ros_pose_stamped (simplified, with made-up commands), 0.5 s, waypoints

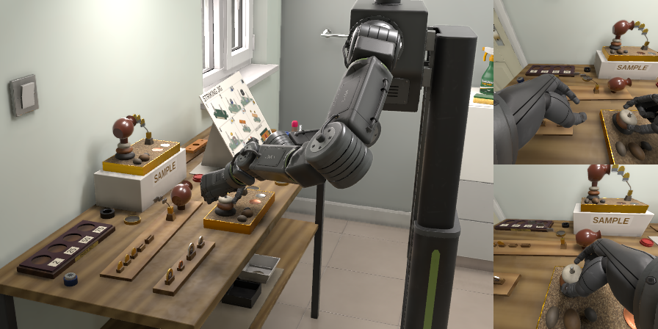R 436 50 73, 23 60 -77, 93 -37 0, 29, tips 13 11 104, 12 68 106, 5 37 59, -8 34 51, -18 33 46. L 429 180 137, 15 -62 -77, -97 -24 0, 10, tips 13 -23 104, 13 -55 105, 6 -37 62, -8 -34 55, -18 -33 50. Base. Camera 53 1550 721, 20 -92 -34, -98 -21 0
right_pose: {position: {x: 0.4356, y: 0.0496, z: 0.0726}, orientation: {x: -0.778, y: -0.528, z: -0.280, w: 0.193}}
right_gripper: {position: 0.0288}
right_thumb: {thumb_x: 0.0128, thumb_y: 0.0109, thumb_z: 0.1044}
right_index: {index_x: 0.0122, index_y: 0.0677, index_z: 0.1056}
right_middle: {middle_x: 0.0051, middle_y: 0.0369, middle_z: 0.0587}
right_ring: {ring_x: -0.0082, ring_y: 0.0336, ring_z: 0.0513}
right_little: {little_x: -0.0184, little_y: 0.0334, little_z: 0.0457}
left_pose: {position: {x: 0.4287, y: 0.1802, z: 0.1371}, orientation: {x: 0.739, y: -0.580, z: 0.268, w: 0.212}}
left_gripper: {position: 0.0104}
left_thumb: {thumb_x: 0.0125, thumb_y: -0.0231, thumb_z: 0.1044}
left_index: {index_x: 0.0128, index_y: -0.0554, index_z: 0.1052}
left_middle: {middle_x: 0.0056, middle_y: -0.0369, middle_z: 0.0621}
left_ring: {ring_x: -0.0080, ring_y: -0.0339, ring_z: 0.0553}
left_little: {little_x: -0.0175, little_y: -0.0331, little_z: 0.0502}
base: {forward: 0.0000, left: 0.0000, turn_left: 0.000}

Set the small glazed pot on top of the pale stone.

right_pose: {position: {x: 0.4410, y: -0.0039, z: 0.0843}, orientation: {x: -0.741, y: -0.578, z: -0.267, w: 0.213}}
right_gripper: {position: 0.0287}
right_thumb: {thumb_x: 0.0128, thumb_y: 0.0112, thumb_z: 0.1044}
right_index: {index_x: 0.0122, index_y: 0.0674, index_z: 0.1056}
right_middle: {middle_x: 0.0051, middle_y: 0.0366, middle_z: 0.0618}
right_ring: {ring_x: -0.0082, ring_y: 0.0336, ring_z: 0.0554}
right_little: {little_x: -0.0173, little_y: 0.0329, little_z: 0.0489}
left_pose: {position: {x: 0.4833, y: 0.1178, z: 0.1232}, orientation: {x: 0.710, y: -0.625, z: 0.245, w: 0.213}}
left_gripper: {position: 0.0530}
left_thumb: {thumb_x: 0.0124, thumb_y: 0.0066, thumb_z: 0.1042}
left_index: {index_x: 0.0128, index_y: -0.0854, index_z: 0.1049}
left_middle: {middle_x: 0.0055, middle_y: -0.0369, middle_z: 0.0611}
left_little: {little_x: -0.0173, little_y: -0.0331, little_z: 0.0503}
base: {forward: -0.0002, left: -0.0001, turn_left: 0.000}
